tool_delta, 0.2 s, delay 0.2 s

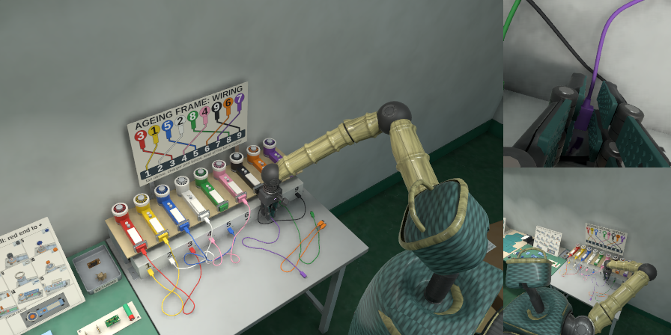R 100 1414 1239, -2 100 6, -82 2 -57, 15. Camera 1464, 1 68 73, 100 -2 0

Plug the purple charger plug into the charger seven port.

R503500497500500500514
